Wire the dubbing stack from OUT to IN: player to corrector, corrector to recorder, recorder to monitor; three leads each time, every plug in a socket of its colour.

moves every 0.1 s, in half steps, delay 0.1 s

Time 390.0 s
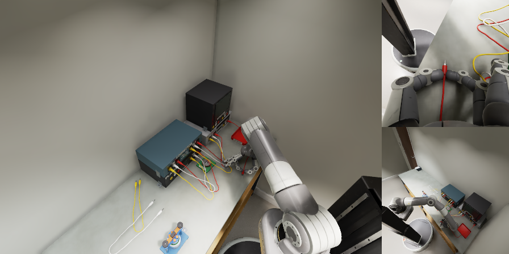C541 R580754424466570438408489538004t500484659i530607671m500511661r470627654e568643399

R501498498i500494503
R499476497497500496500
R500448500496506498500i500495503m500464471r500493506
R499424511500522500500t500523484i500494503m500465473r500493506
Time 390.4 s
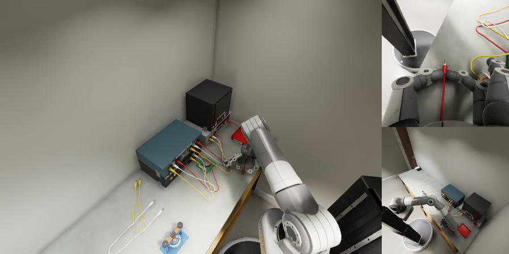C541 R580749424465570438409490540004t500484659i530601674m500511661r470622659e568638399

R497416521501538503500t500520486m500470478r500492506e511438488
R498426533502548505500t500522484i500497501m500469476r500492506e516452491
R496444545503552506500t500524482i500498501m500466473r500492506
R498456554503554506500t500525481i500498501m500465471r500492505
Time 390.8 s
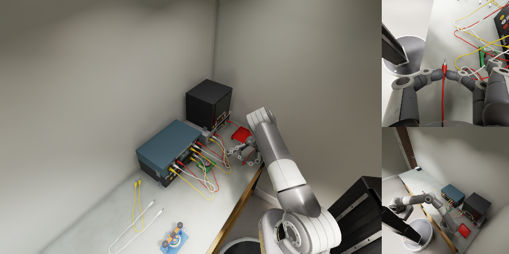C541 R579734430448570452424487564003t500484660i530596676m500510661r470614665e570629397

R498460554504556505500t500523483i500498501m500468475r500492505
R497462555506556506500t500525481i500499500m500465471r500492505
R493464558507556504500r500492505e484480491
R494468561507556504500r500492504e470484488
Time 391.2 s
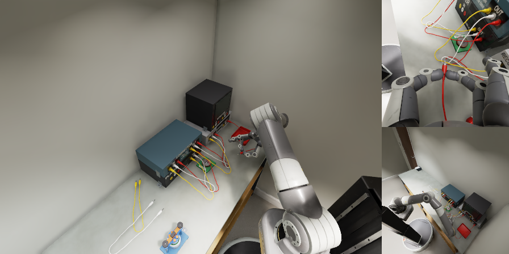C541 R578725443430569480457482589003t500484660i530594677m500510661r470604671e573622395

R491472561508554502500r500493504e459488487
R488476564509554500500r500494503
R484478567509556500500
R479484571508556498500
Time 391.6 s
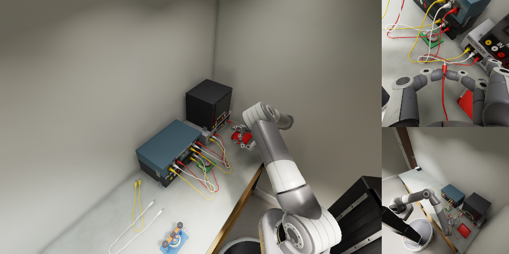C541 R575719460429568518502477597003t500484660i530594676m500510661r470596676e562619392

R475490575508556498500
R470500579509556496500
R466506582508558493500e400536466
R459508587508556493500e399546460
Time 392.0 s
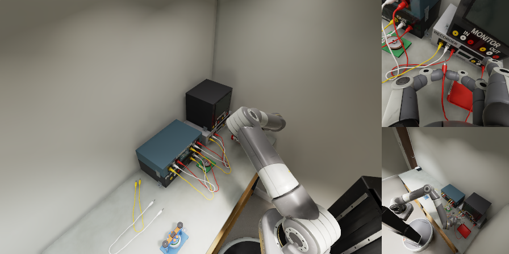C541 R571718476442568545536472589003t500484660i530594676m500510661r470595676e549622388

R454514589508554493500
R452516579507544492500
R454516564506532494500
R462516545505518496500
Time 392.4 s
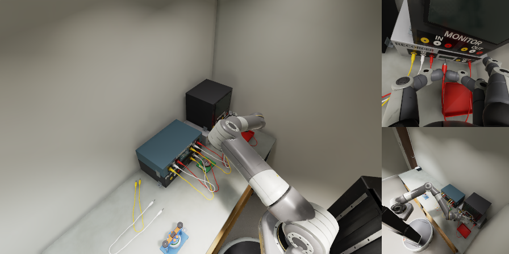C541 R562720494464568564563468570003t500484660i530594676m500510661r470595676e531631381

R471514528502508496500
R484510512
Rt500524482i500499500m500467473r500499500
R498500499t500521485i500496502m500471478r500496501
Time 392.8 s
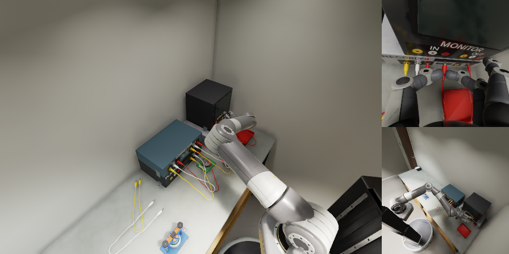C541 R557723500469568566567466566003t500484660i530594676m500510661r470595676e528635379

Rt500518488i500492503m500475483r500493503
R497500501502500501500t500515490i500494502m500480487
R498500504504498505500t500514491i500499500m500481488r500499501
R497500505506496506500i500504499r500503499
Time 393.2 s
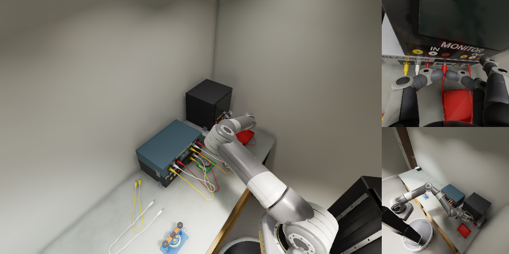C541 R557723500468567567567466566003t500484660i530587679m500510661r470589679e527636379

R496500507505496503500
R492500507i500504498r500504498
R492500507
R493500505
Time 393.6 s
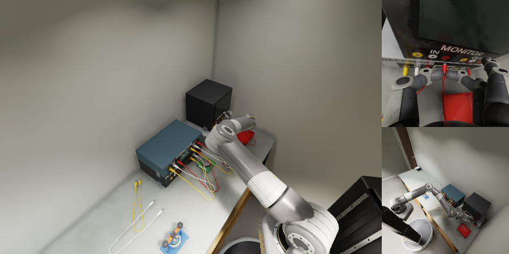C541 R555723502466565568566465567003t500483660i530592677m500510661r470593677e529637380

R495500504
R494500503
hold
Rt500515490i500501500m500480487
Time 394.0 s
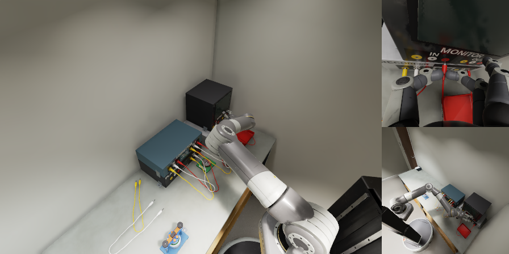C541 R555723503466565568566465566003t500483660i530594676m500510661r470594677e529637380

Rt500517488m500476484r500501500
Rt500519487m500473481
Rt500522484m500469476
R498498504503500504500t500524482m500466473
R502496505504502505500t500525481m500465471
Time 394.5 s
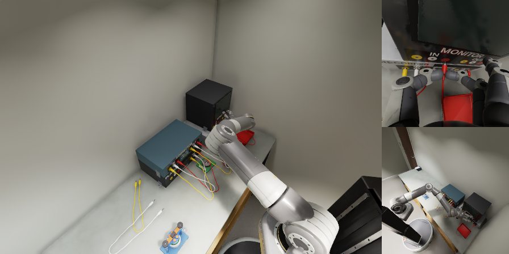C541 R554723503465564569567466566003t500484660i530594676m500510661r470595677e529637380

R502496508504502505500
R502496508504502505500
R500496509
R495496509
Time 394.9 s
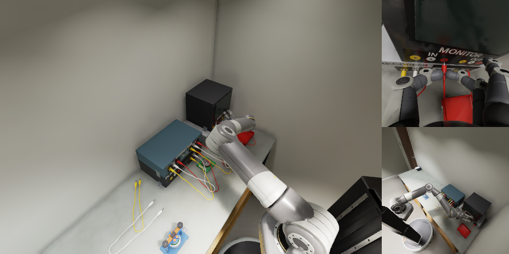C541 R555723503464562570568466565003t500484660i530594676m500511662r470595677e529638381

R488496509
R485496510t500524482m500464468
R483496511
R484496507
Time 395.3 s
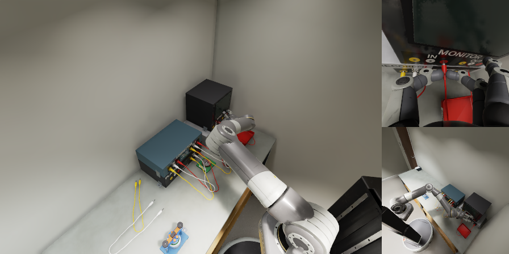C541 R554723504465562570568466564004t500484659i530594676m500511662r470595677e529638381

R482496508
R481496510
R481496510
hold
hold
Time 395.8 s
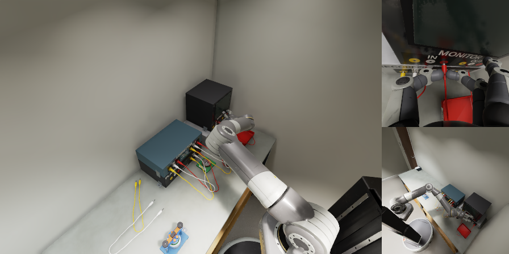C541 R554722504465562570569465564004t500484659i530594676m500511662r470595677e529638380

R493498505t500513492m500479487
R500500500500500500500t500499500m500499500
R501500498t500498500m500501500
R501500498502500501500t500497500m500503500
R504502497506494506500t500495500m500504500
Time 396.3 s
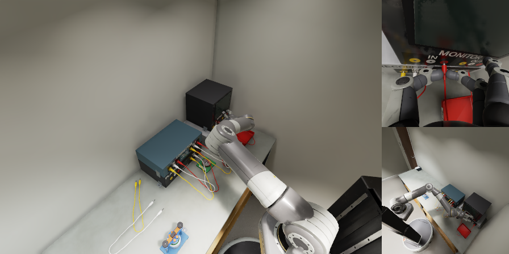C541 R554722504465562570568465564005t500483659i530594676m500512663r470595677e528637380

R510504494512490511500t500493500i500509496m500510499r500508496e515518515
R512506495515488515500t500496499i500517491m500509498r500517491e522524521
R509506496515486515500t500499499i500517490m500505498r500521487e528526524
R506504497513486514500i500516489m500500499r500518487e527524522
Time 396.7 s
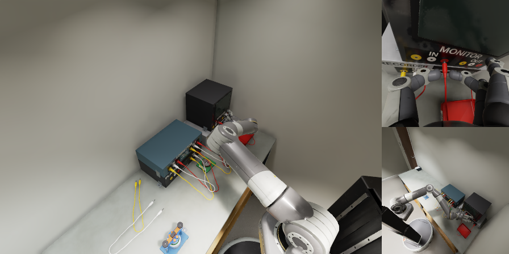C541 R555723503457554572567465566018t500478659i530603673m500519661r470603673e531640383

R504504497511488513500i500514489r500513490
R501502498507494508500i500511492r500509493
Ri500507495
Rr500502498
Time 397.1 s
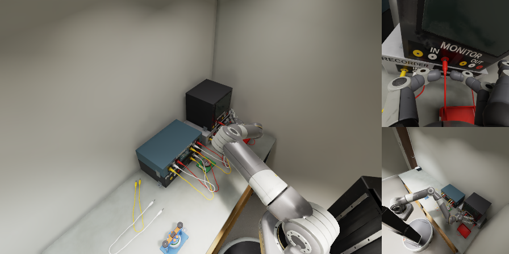C541 R556724503447544573564465568018t500478658i530621660m500520660r470623659e536645387

R500500500i500501499
Rr500502498
Rr500503497
Rt500505500m500495500r500502498
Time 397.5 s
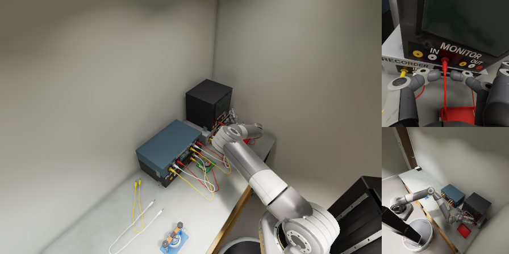C541 R556724503447544573565465568018t500478658i530623659m500519660r470622659e536645387

R498498499
Rt500505500m500495500
R499498497t500504500m500495500r500503497
Rt500504500m500495500
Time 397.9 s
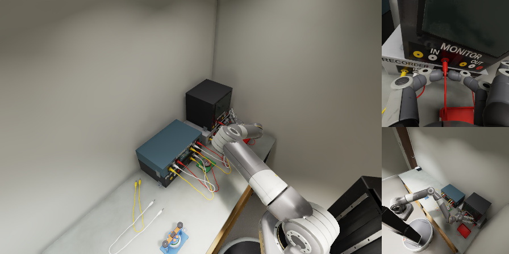C541 R556723503447544573565465568008t500483658i530623659m500514660r470621660e536645387

R500498500t500504500m500495500
Rt500504499m500495499
Rt500505499m500499499
Rt500503498i500501499m500494497r500503497
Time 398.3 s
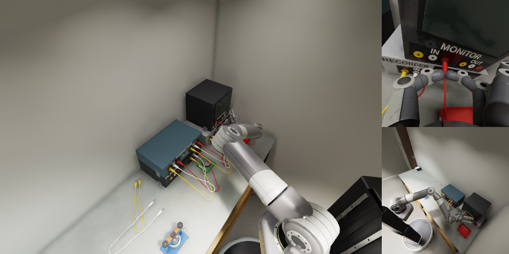C541 R556723502447544573565465568000t500487659i530623659m500510661r470621660e536644387

Ri500499500m500493496r500502498
Rt500503497i500499501m500492496r500501499
Rt500504497i500499501m500491495r500500499
R502498501t500505497m500491495
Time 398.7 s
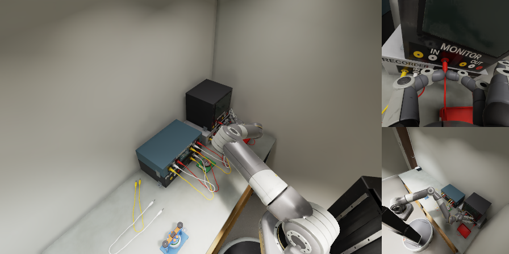C541 R556723502447544573565465568000t500487658i530620661m500510660r470618663e536644387

R499498502m500490495r500501499
R492498502t500506496i500499501m500489494r500502498
R487500502i500497502r500502498
R482500504t500507496m500488493r500502499
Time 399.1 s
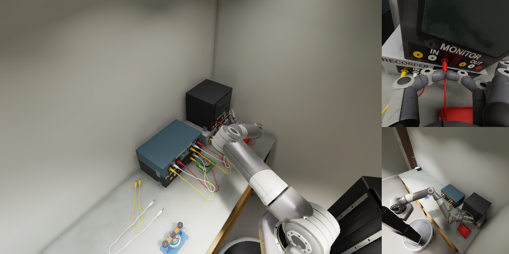C541 R556723503447544573565465568000t500487658i530620662m500510660r470614666e536644386

R481500506t500507496m500487493
R478500506i500496503m500486492
R476502510t500508496i500495504
R475502512t500508495m500485491r500499500
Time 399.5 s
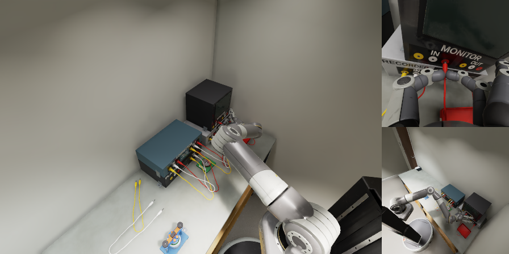C541 R555723503448544573565465568000t500487657i530614666m500510660r470617664e535644386

R470502513t500509495m500484491
R466502516i500500499m500483491r500497502
R465500517i500501499m500482491r500495503
Rt500510496i500499500m500481491
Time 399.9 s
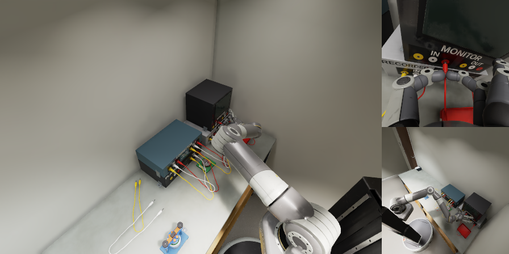C541 R554723503448545573565465567001t500487656i530612667m500511659r470613666e535644386

R466500516501496503500t500510495i500497502r500496503
Rt500511495m500480490r500498502
hold
R481506510t500506497m500489495r500499500
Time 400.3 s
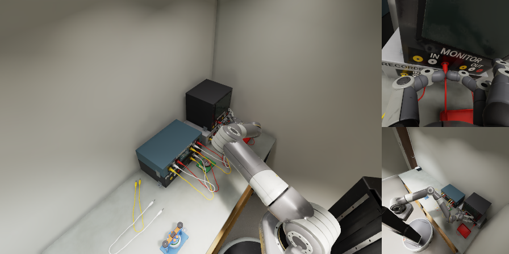C541 R554722504448544573565465568001t500487656i530610668m500511659r470610669e535644386

R493506508t500499500i500501499m500499500r500501499
R499506506t500498500m500501500
R498504504t500497500m500503500
Rt500496501m500505501
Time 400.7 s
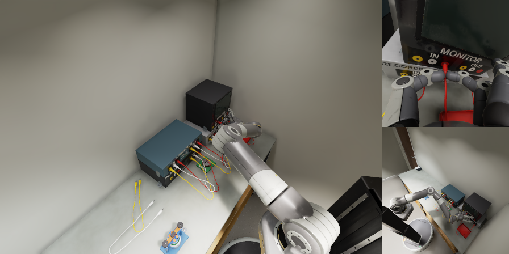C541 R554722504446544572564466568001t500486656i530610668m500511658r470610668e536644387

R496502503t500491502i500505497m500509502r500504497
R499492490498504499500i500509494m500510502r500509493
R498474467494508499500i500511492m500506501r500511492
R481458439486514497500i500508493m500502501r500509493e440442447
